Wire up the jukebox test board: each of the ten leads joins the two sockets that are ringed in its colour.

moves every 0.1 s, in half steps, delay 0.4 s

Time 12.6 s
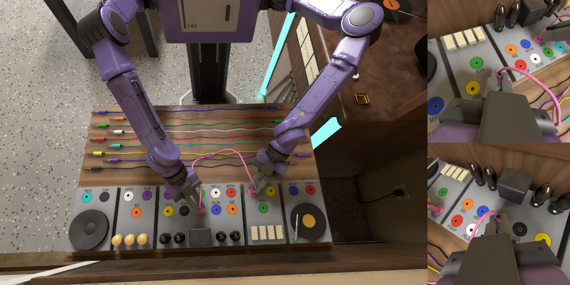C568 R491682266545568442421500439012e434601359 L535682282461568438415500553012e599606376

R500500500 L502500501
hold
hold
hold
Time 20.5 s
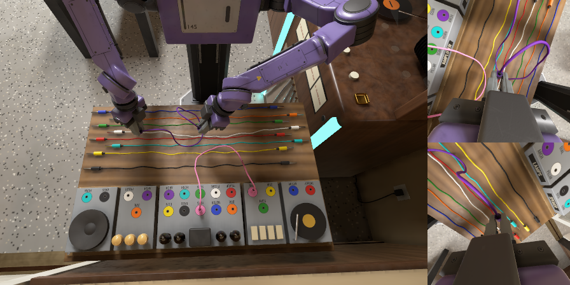C568 R439670324503597476451481415012e414559395 L485669326448584483471501596012e586598371

R521478349468536430500 L455466344496448505500e387508479
R514490344473530442500 L473484339497456503500e399542475
R509508347480524460500 L486506344497466501500e411572475
R504530381487514477500 L495542380
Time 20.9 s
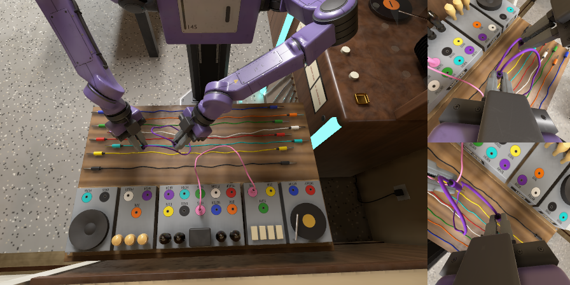C568 R445665303531585458431490429012e401569390 L468662304444572458440500580012e569593367

R502548423 L501568420
R502546463 L502568461
R502534488 L501550484
R503518499 L501528496
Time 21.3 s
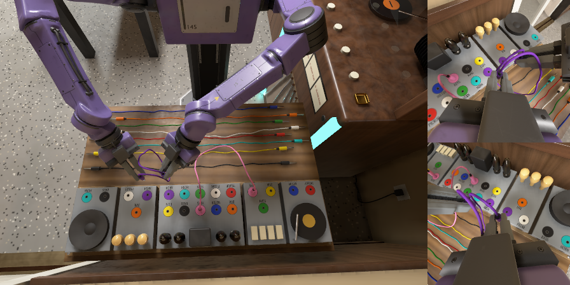C568 R447666282543572446422499438012e394585380 L465663283452571449427500569012e554602363

R502510501500500500500 L500514500500498500500
hold
hold
hold
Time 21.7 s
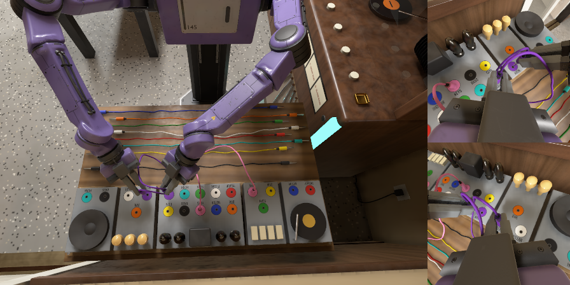C568 R447672277543571444421500439012e394592376 L465672279452571448426500568012e550609362

hold
R501506503 L501504498
R504514501 L501512498
R504522501 L501520498
R502526501 L500528500
R500536500 L500538500
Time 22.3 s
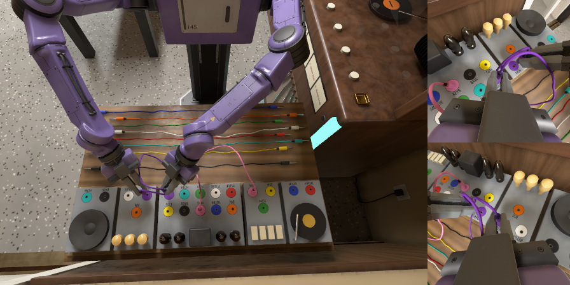C568 R447672277543571444421500439012e394592375 L465673278453571448426500567012e550610362

R500546500 L500546500
R500554500 L500552500
R499560502 L502558501
R499556502 L502556501
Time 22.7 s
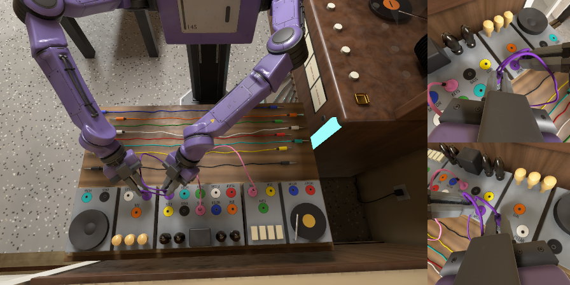C568 R447677277543571444421500439012e394594374 L465677278453571448426500567012e549612362

R499560502 L501556498e494536498
L501546498
R499538502 L500538500
R500520500 L500520500
